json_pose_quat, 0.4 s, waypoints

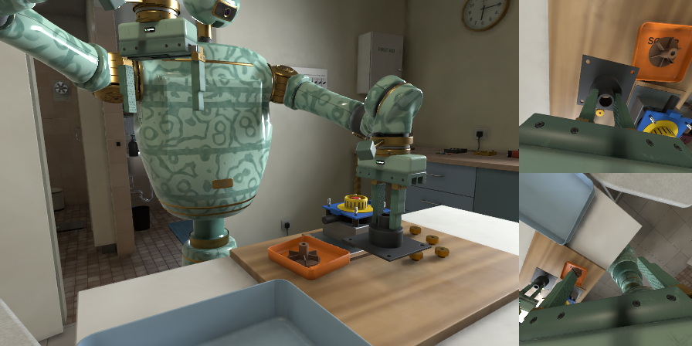R 413 -190 337, 0 0 -100, -64 -77 0, 110. L 552 169 125, 0 -1 -100, -100 -4 0, 27. Base. Camera 946 -285 309, -88 44 -17, 45 89 -2
{"right": {"position": [0.413, -0.190, 0.337], "rotation": [0.001, 0.940, -0.341, 0.002], "gripper": 0.110}, "left": {"position": [0.552, 0.169, 0.125], "rotation": [0.002, 0.720, -0.694, 0.001], "gripper": 0.027}, "base": [0.000, 0.000, 0.000]}

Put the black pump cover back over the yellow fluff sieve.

{"left": {"position": [0.502, 0.194, 0.198], "rotation": [0.004, 0.720, -0.694, -0.001], "gripper": 0.000}}
